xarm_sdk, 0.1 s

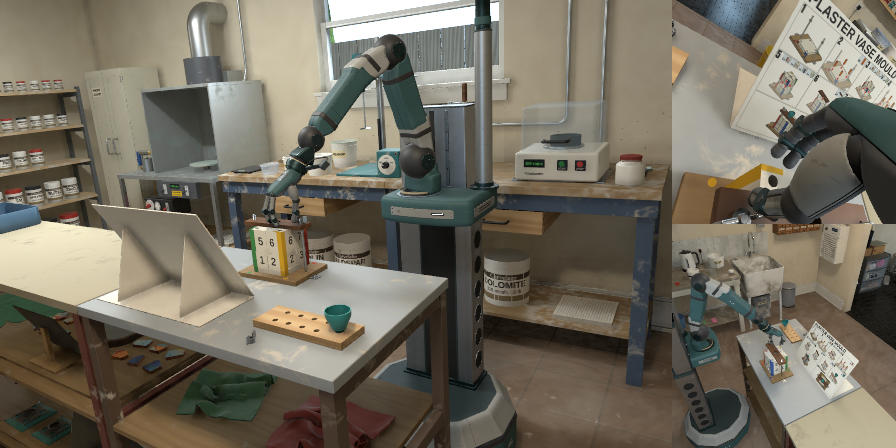R 492 -202 997, 0 0 -100, 89 -45 0, 36, tips 21 22 124, 24 73 126, 6 74 125. Base. Camera 1556 729 1346, -79 -56 -26, -56 82 -8
arm.set_servo_cartesian([492.0, -201.9, 996.7, -179.8, 0.0, 63.1])
arm.set_gripper_position(320)
arm.move_thumb(21.2, 22.3, 124.2)
arm.move_index(24.1, 73.4, 125.6)
arm.move_middle(6.1, 73.6, 125.3)
base.move(0.0, 0.0, 0.0)

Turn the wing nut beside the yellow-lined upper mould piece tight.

arm.set_servo_cartesian([473.2, -203.5, 995.6, -179.7, 0.1, 62.1])
arm.set_gripper_position(301)
arm.move_thumb(14.2, 24.3, 124.2)
arm.move_index(24.0, 73.3, 125.6)
arm.move_middle(6.1, 73.5, 125.4)
